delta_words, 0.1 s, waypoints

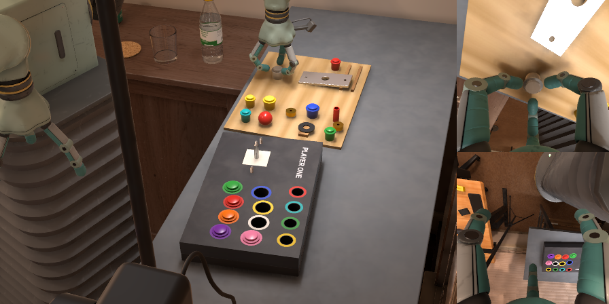R -364 747 944, 0 100 0, 67 0 74, 142, tips 0 -82 147, 71 41 147, -71 41 147. L 84 988 1615, 0 100 0, 65 0 -76, 39, tips 0 28 133, 23 -13 133, -24 -14 132. Base. Camera 1022, -3 61 79, 100 5 0

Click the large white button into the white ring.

R right 0 L down 15 tipaway 0 close 10t500495500i495503500m504502500 B500500500
